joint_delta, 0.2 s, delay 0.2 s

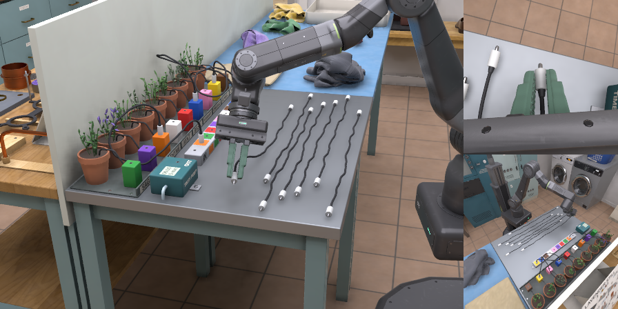R joints -12 39 66 38 65 81, 642 202 65, 11 60 -80, 98 7 18, 12. Torso joints 281. Base. Camera 535 1300 640, 9 -90 -43, -100 -9 -3

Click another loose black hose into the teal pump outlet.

R476498465372510452488
